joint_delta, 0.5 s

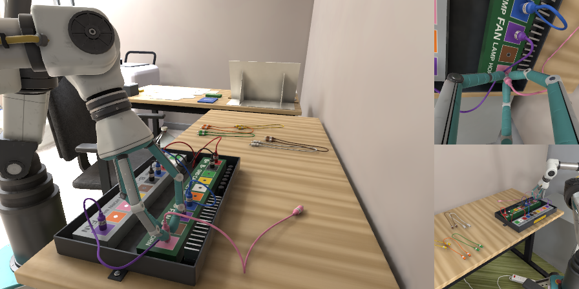R joints 100 134 -79 137 -101 78 -119, 277 -542 59, 25 -30 -92, 50 -77 39, 8, tips 0 -10 197, 8 6 198, -10 6 199. Torso joints 151. Base. Camera 187 -887 346, 44 82 -36, 89 -46 2

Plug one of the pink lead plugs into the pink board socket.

R498498500498501500500492t500499500i498498498m504498498 B500500500
